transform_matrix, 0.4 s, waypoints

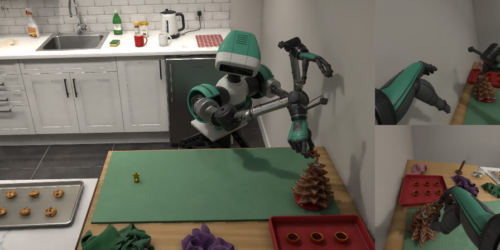R 747 -298 228, 40 14 -91, 34 -94 0, 17, tips 17 24 107, 17 68 108, 6 45 63, -10 43 56, -22 42 51. L 546 3 391, 51 -38 -77, -84 -6 -53, 96, tips 15 12 123, 21 -106 124, 4 -106 125, -12 -107 122, -28 -104 102. Base. Camera 1427 -1484 1093, -66 57 -49, 66 75 -3
right matrix: 0.852 0.340 0.398 0.747 0.310 -0.941 0.140 -0.298 0.422 0.004 -0.907 0.228; gripper: 0.017; thumb: 0.017 0.024 0.107; index: 0.017 0.068 0.108; middle: 0.006 0.045 0.063; ring: -0.010 0.043 0.056; little: -0.022 0.042 0.051
left matrix: -0.155 -0.845 0.512 0.546 -0.922 -0.063 -0.383 0.003 0.355 -0.532 -0.769 0.391; gripper: 0.096; thumb: 0.015 0.012 0.123; index: 0.021 -0.106 0.124; middle: 0.004 -0.106 0.125; ring: -0.012 -0.107 0.122; little: -0.028 -0.104 0.102
base: 0.000 0.000 0.000

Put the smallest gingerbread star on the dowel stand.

right matrix: 0.852 0.339 0.400 0.761 0.310 -0.941 0.138 -0.284 0.423 0.006 -0.906 0.224; gripper: 0.002; thumb: 0.017 0.027 0.106; index: 0.018 0.062 0.106; middle: 0.006 0.045 0.064; ring: -0.011 0.042 0.056
left matrix: -0.155 -0.845 0.512 0.546 -0.922 -0.063 -0.383 0.004 0.356 -0.531 -0.769 0.391
